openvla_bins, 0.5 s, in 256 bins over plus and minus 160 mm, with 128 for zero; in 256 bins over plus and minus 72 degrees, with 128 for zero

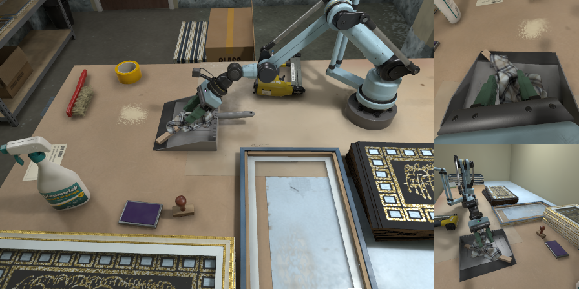R -96 -105 1057, -70 57 42, -21 -73 65, 46. Camera 776, -5 -66 -75

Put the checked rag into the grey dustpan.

137 108 109 128 128 128 232
